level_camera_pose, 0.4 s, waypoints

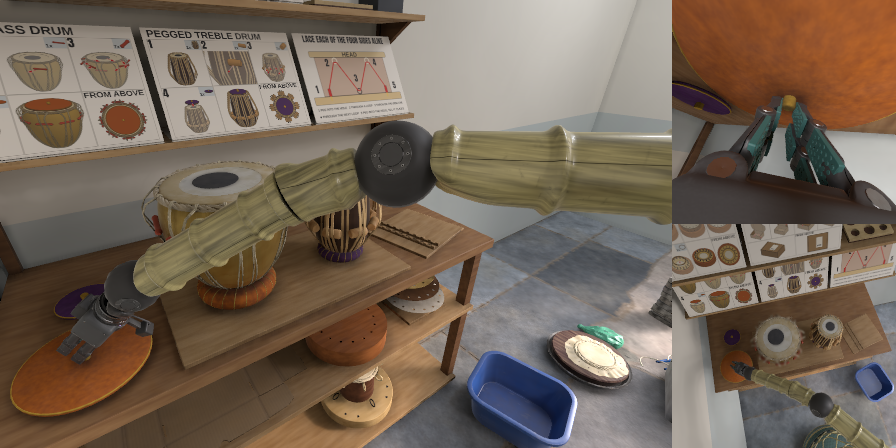R -503 528 485, -70 71 8, -10 1 -100, 16. Base. Camera 581, 0 46 89, 100 -1 0
R374632371430571508490501400016 B500500500

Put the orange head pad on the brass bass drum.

R378592368430571507490501400000
